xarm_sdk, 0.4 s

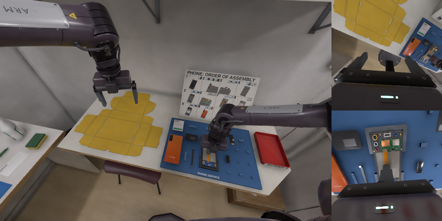R 422 -278 32, 0 0 -100, -34 -94 0, 0. L 535 111 339, 0 0 -100, 0 -100 0, 110. Base. Camera 134 -13 703, 67 -9 -74, -13 -99 0
right.set_servo_cartesian([422.3, -278.1, 32.3, 180.0, 0.1, -19.6])
right.set_gripper_position(0)
left.set_servo_cartesian([535.3, 110.7, 339.3, -179.9, 0.0, 0.0])
left.set_gripper_position(850)
base.move(0.0, 0.0, 0.0)

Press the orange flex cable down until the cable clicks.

right.set_servo_cartesian([421.9, -277.0, 13.8, 180.0, 0.2, -19.6])
left.set_servo_cartesian([534.8, 111.8, 339.2, -179.9, 0.1, 0.0])
base.move(0.0, -0.1, 0.0)
